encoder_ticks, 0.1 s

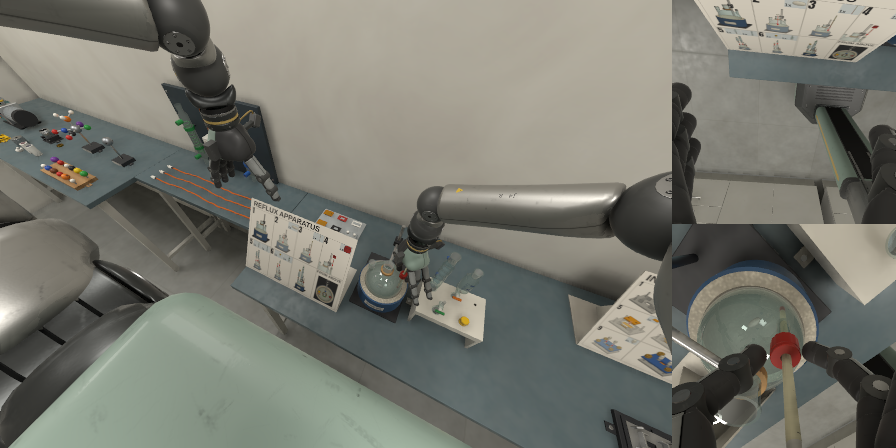R joints 98 3 -127 85 -55 13 -55, 514 -15 191, -5 -1 -100, -66 -75 4, 26, tips 0 -23 144, 23 95 136, 0 21 146, -23 94 136. L joints -4 133 9 124 -64 36 -132, 399 394 488, 0 0 -100, 0 -100 0, 126, tips 0 76 145, 23 -74 147, 0 -74 147, -23 -74 147. Torso joints 932. Base. Camera 125 36 834, 57 27 -77, 43 -90 0
3165,2083,601,3019,1426,2199,1417,26,0,-23,144,23,95,136,0,21,146,-23,94,136,1998,3563,2155,3462,1315,2458,548,126,0,76,145,23,-74,147,0,-74,147,-23,-74,147,932,0,0,2048

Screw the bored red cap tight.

3165,2084,602,3020,1426,2198,1419,26,0,-23,144,23,101,130,0,21,147,-23,103,129,1999,3563,2155,3462,1315,2458,548,126,0,76,145,23,-74,147,0,-74,147,-23,-74,147,932,0,0,2048
